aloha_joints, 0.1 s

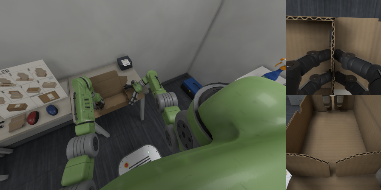R joints 17 7 63 7 100 -120 22, 545 -114 809, 1 89 -46, 100 -2 0, 126, tips 18 -86 140, 18 86 139, -18 86 139, -18 -86 139. L joints -12 4 57 47 128 137 49, 551 97 810, 1 0 -100, 2 100 0, 0, tips 19 6 146, 18 -9 146, -18 -7 145, -18 7 145. Torso joints 637. Base. Camera 97 -34 1471, 49 -26 -83, -46 -89 0
[-0.211, 0.069, 0.993, 0.816, 2.242, 2.383, 0.863, 0.00, 0.019, 0.006, 0.146, 0.018, -0.009, 0.146, -0.018, -0.007, 0.145, -0.018, 0.007, 0.145, 0.292, 0.124, 1.091, 0.129, 1.752, -2.102, 0.385, 1.00, 0.018, -0.086, 0.140, 0.018, 0.086, 0.139, -0.018, 0.086, 0.139, -0.018, -0.086, 0.139, 0.637, 0.000, 0.000, 0.000]

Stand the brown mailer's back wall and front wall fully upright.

[-0.211, 0.075, 0.972, 0.820, 2.255, 2.365, 0.876, 0.00, 0.019, 0.001, 0.144, 0.019, 0.000, 0.142, -0.017, 0.002, 0.141, -0.017, -0.001, 0.141, 0.292, 0.129, 1.086, 0.128, 1.751, -2.101, 0.384, 1.00, 0.018, -0.085, 0.140, 0.018, 0.087, 0.138, -0.018, 0.086, 0.139, -0.018, -0.086, 0.139, 0.637, 0.000, 0.000, 0.000]
